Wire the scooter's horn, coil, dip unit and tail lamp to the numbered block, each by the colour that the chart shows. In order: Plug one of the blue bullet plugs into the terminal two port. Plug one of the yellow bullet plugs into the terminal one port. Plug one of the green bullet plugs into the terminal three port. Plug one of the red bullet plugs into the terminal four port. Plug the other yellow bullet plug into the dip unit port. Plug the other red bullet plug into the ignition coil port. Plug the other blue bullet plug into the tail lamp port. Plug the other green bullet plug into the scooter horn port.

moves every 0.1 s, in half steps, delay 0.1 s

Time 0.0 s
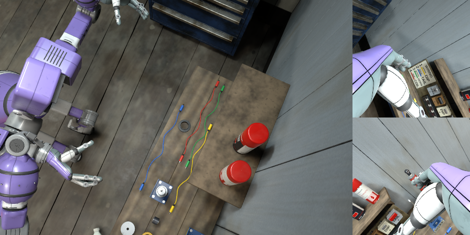C573 R443736283591529529528507404096t515488623i521606624m504606625r487607622e378755230 L466740417549520415419473447096t515512623i521394624m504394625r487393622e407796463

hold
R500496500 L500498500
R498490500e504494501 L498490500e502492500
R496480501e507488503 L498480500e502482500
R498472502e503478504 L498472500e498474500
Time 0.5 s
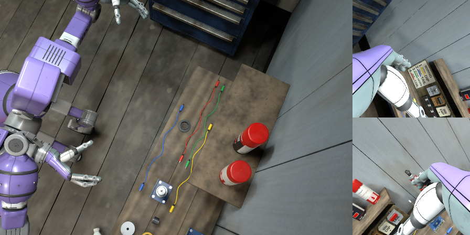C573 R442734283591529529528507404096t515488623i521606624m504606625r487607622e378754230 L465738417549520415419474447096t515512623i521394624m504394625r487393622e407793463

R500464500e499472504 L498464500e496466501
R498456500e497466505 L498456500e496458501
R498450500500500498500e497462505 L498450500500500498500e498452502
R500452500e497462507 L500452500e498454502
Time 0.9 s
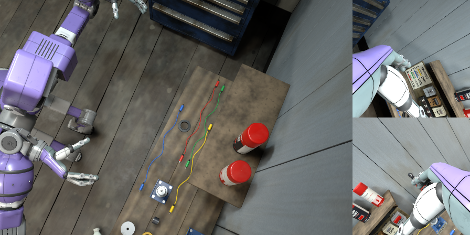C573 R442724283592528529528506404096t515488623i521606624m504606625r487607622e378746231 L465728417549519415419474448096t515512623i521394624m504394625r487393622e407784464

R500460500e497466505 L500460500e498460500
R500458500e497462505 L500458500e496456501
R500458500e495460503 L500458500e494456501
R500458500e495460503 L500458502e495454503
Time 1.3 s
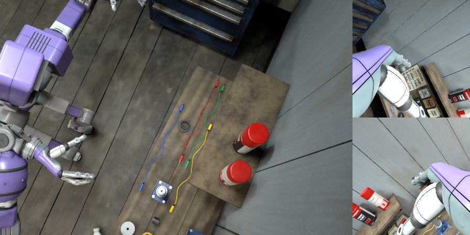C573 R442714283592528529528506404096t515488623i521606624m504606625r487607622e377738232 L465719417549519415419474448096t515512623i521394624m504394625r487393622e406775464

R500458500e495462503 L500458500e496456503
R500462500e496464503 L500462500e498460500
R500460500e496464503 L500458500e498458500
R500456500e496460503 L500456500e496454503
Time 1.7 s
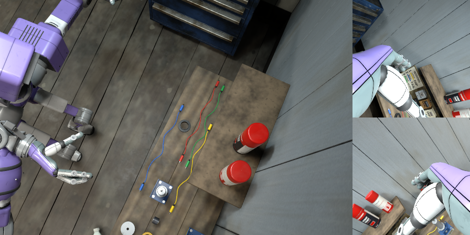C573 R442705283592528529528506404096t515488623i521606624m504606625r487607622e376730233 L465709417549519415419474448096t515512623i521394624m504394625r487393622e405765464

R500460500e496462503 L500460500e496458503
R502458500e496462503 L502460500e498458502
R502460500e496464503 L502460500e498458500
R500460500e496462503 L500458500e498458500
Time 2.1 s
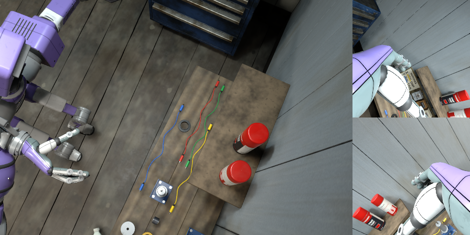C573 R442696283592528529528506404096t515488623i521606624m504606625r487607622e375722234 L465700417549519415419474448096t515512623i521394624m504394625r487393622e405756465

R500458500e496460503 L500456500e498456500
R500454498e497460505 L500456500e498454500
R500456498e497460505 L500458500e500456500
R500456500e497458505 L500456500e500454500
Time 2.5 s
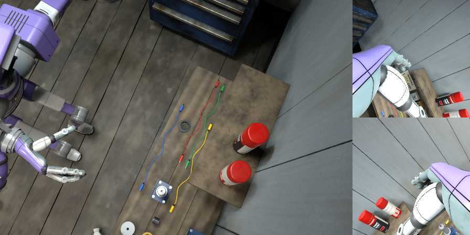C573 R442686283592528529528506404096t515488623i521606624m504606625r487607622e374713234 L465690417549519415419474448096t515512623i521394624m504394625r487393622e404746465

R500458500e497460505 L500456500e498456500
R500456500e497460505 L500456500e498454500
R500460500e496460503 L500460500e498458500
R500460500e495460503 L500460500e498458500
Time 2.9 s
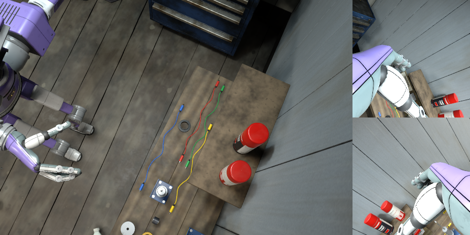C573 R442677283592528529528506404096t515488623i521606624m504606625r487607622e374704235 L465681417549519415419474448096t515512623i521394624m504394625r487393622e404736465

R500458500e495460503 L500458500e500458500
R502466500e496466503 L502466500e500464498
R502476500e494470501 L502476500e498474498
R502486500500500502500e496480501 L502486500500500502500e500482498
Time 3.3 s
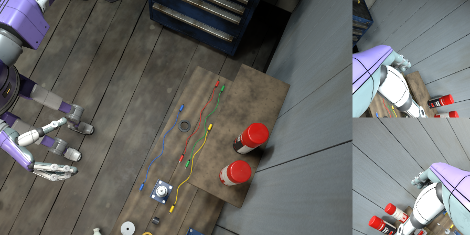C573 R442670283592528529528506404096t515488623i521606624m504606625r487607622e372696235 L465674417549519415419474448096t515512623i521394624m504394625r487393622e403729465

R502496500 L502496500e504492497
R502500500
hold
hold
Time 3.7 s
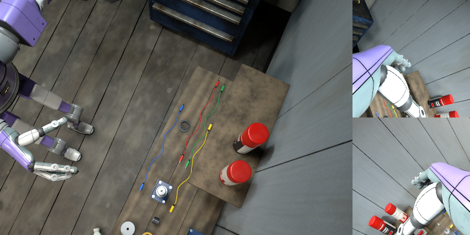C573 R443670283591529529528507404096t515488623i521606624m504606625r487607622e372696235 L466673417549520415419473448096t515512623i521394624m504394625r487393622e404728465

hold
L500498500
L502500500502500500500
L509508496506502499500
L516520491512504498500
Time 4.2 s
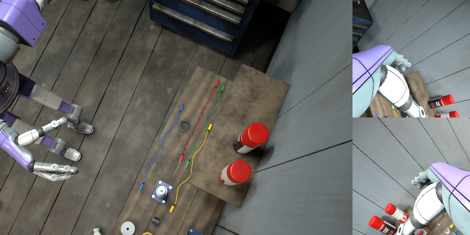C573 R443669283591529529528507404096t515488623i521606624m504606625r487607622e372696235 L466674417548521415419475448096t515512623i521394624m504394625r487393622e404728465

L526536487520504496500
L535550483529508494500
L542564477535512491500
L546580473541514490500
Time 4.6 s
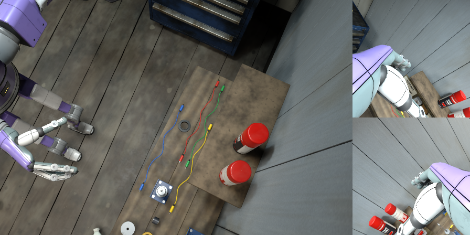C573 R443669283591529529528507404096t515488623i521606624m504606625r487607622e372696235 L473685413544536418415489449096t515512623i521394624m504394625r487393622e404732464

L545596469549516488500
L544610467555520487500
L538624464560526486500
L530638464566532485500
